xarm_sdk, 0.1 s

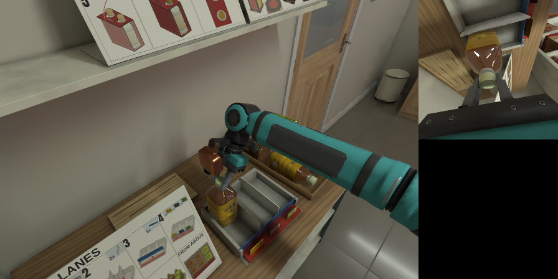R 632 -89 213, 16 42 -89, -93 35 0, 33. Camera 392 309 769, 43 -65 -63, -86 -50 -7
arm.set_servo_cartesian([631.8, -88.8, 213.0, 179.8, 26.7, -110.9])
arm.set_gripper_position(254)

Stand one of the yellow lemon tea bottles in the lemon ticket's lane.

arm.set_servo_cartesian([631.5, -88.9, 210.0, 179.8, 26.7, -110.9])
arm.set_gripper_position(370)
